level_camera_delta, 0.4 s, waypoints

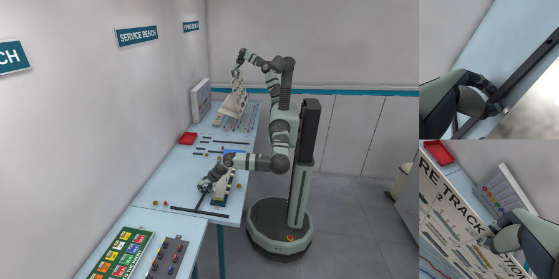R 197 457 1874, 24 97 -6, -93 25 25, 0, tips 13 31 104, 18 41 105, 3 42 105, -11 41 102. L -70 830 940, -1 100 -2, 95 0 -31, 22, tips 13 -22 105, 20 -56 106, 5 -56 105, -8 -34 55. Base. Camera 842, -3 48 88, 100 6 0

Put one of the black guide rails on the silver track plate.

R500499499t502524489i497481490m500497498r501496498 L500501500500500500491t500495500i500505500m500505500r500500500 B500500500
